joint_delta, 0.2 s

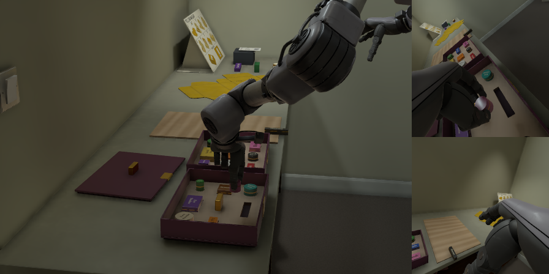R joints -18 10 137 20 -55 21, 429 -226 333, 38 42 -82, 93 -14 35, 96, tips 15 -12 123, 26 105 124, 5 106 125, -16 106 122, -40 102 103. L joints -37 49 109 72 -39 -50, 256 396 105, -1 0 -100, -68 73 1, 20, tips 15 -29 124, 22 -65 125, 5 -64 125, -12 -42 56, -28 -40 51. Torso joints 648. Base. Camera -749 1213 676, 76 -55 -33, -59 -81 0

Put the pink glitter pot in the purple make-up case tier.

R500501500500500500500 L500500500500500500486t502489497i499508498m500504499r500500500l500501500 B469516500
